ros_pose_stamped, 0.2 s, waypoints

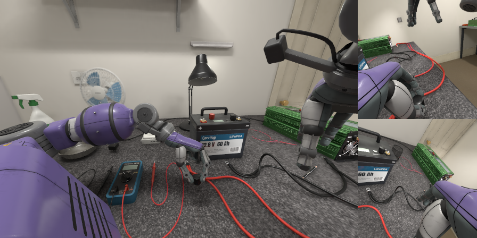R 482 38 230, 0 0 -100, 100 0 0, 96, tips 15 -12 123, 21 106 124, 4 106 125, -13 107 122. L 388 216 93, -14 -42 -89, -80 58 -15, 15, tips 15 -33 123, 24 -62 124, 7 -64 124, -11 -43 55. Base. Head 46 20. Camera 176 67 358, 66 67 -34, 72 -70 0
right_pose: {position: {x: 0.4825, y: 0.0382, z: 0.2300}, orientation: {x: 0.707, y: 0.707, z: 0.000, w: 0.000}}
right_gripper: {position: 0.0960}
right_thumb: {thumb_x: 0.0150, thumb_y: -0.0121, thumb_z: 0.1231}
right_index: {index_x: 0.0211, index_y: 0.1057, index_z: 0.1242}
right_middle: {middle_x: 0.0040, middle_y: 0.1064, middle_z: 0.1253}
right_ring: {ring_x: -0.0125, ring_y: 0.1067, ring_z: 0.1216}
left_pose: {position: {x: 0.3880, y: 0.2163, z: 0.0933}, orientation: {x: 0.428, y: -0.874, z: 0.164, w: 0.162}}
left_gripper: {position: 0.0145}
left_thumb: {thumb_x: 0.0150, thumb_y: -0.0331, thumb_z: 0.1233}
left_index: {index_x: 0.0238, index_y: -0.0615, index_z: 0.1244}
left_middle: {middle_x: 0.0070, middle_y: -0.0637, middle_z: 0.1242}
left_ring: {ring_x: -0.0108, ring_y: -0.0432, ring_z: 0.0553}
base: {forward: 0.0000, left: 0.0000, turn_left: 0.000}
head: {pan: 0.798, tilt: 0.350}

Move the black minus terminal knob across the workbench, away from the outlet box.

right_pose: {position: {x: 0.4825, y: 0.0381, z: 0.2300}, orientation: {x: 0.707, y: 0.707, z: 0.000, w: 0.000}}
right_thumb: {thumb_x: 0.0149, thumb_y: -0.0120, thumb_z: 0.1231}
right_index: {index_x: 0.0211, index_y: 0.1056, index_z: 0.1242}
right_middle: {middle_x: 0.0039, middle_y: 0.1063, middle_z: 0.1253}
right_ring: {ring_x: -0.0126, ring_y: 0.1067, ring_z: 0.1216}
left_pose: {position: {x: 0.3803, y: 0.1884, z: 0.0803}, orientation: {x: 0.362, y: -0.903, z: 0.151, w: 0.174}}
left_gripper: {position: 0.0003}
left_thumb: {thumb_x: 0.0170, thumb_y: -0.0561, thumb_z: 0.1143}
left_index: {index_x: 0.0213, index_y: -0.0511, index_z: 0.1206}
left_middle: {middle_x: 0.0063, middle_y: -0.0510, middle_z: 0.1184}
left_ring: {ring_x: -0.0108, ring_y: -0.0432, ring_z: 0.0552}
base: {forward: 0.0001, left: 0.0000, turn_left: 0.000}
